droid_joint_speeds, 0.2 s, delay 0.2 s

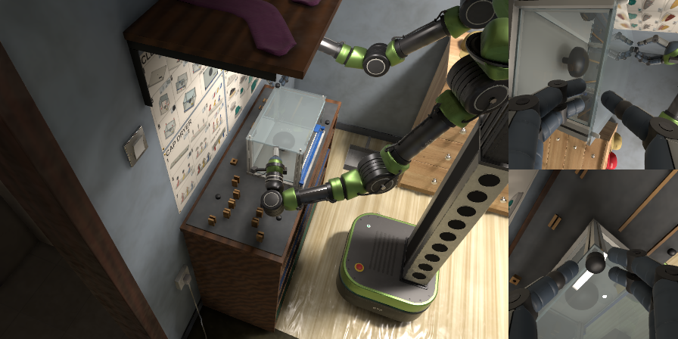R joints 0 38 66 28 -75 135, 739 -171 1053, 0 0 -100, -71 -71 0, 30, tips 0 -24 145, 12 23 147, -12 23 147. L joints 28 24 55 104 -104 81, 605 240 1041, 27 -87 -41, 10 -40 91, 16, tips 0 17 145, 12 -16 147, -12 -16 146. Torso joints 759. Base. Camera 327 1165 2105, 24 -60 -76, -93 -36 0

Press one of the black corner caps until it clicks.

[0.07, -0.14, 0.20, 0.03, -0.08, -0.04, 0.76, 0.000, 0.000, 0.000, 0.000, 0.000, 0.000, 0.000, 0.000, 0.000, 0.00, 0.00, -0.01, 0.00, 0.00, 0.00, 0.88, 0.000, 0.000, 0.000, 0.000, 0.000, 0.000, 0.000, 0.000, 0.000, 0.000, 0.000, 0.000, 0.00]
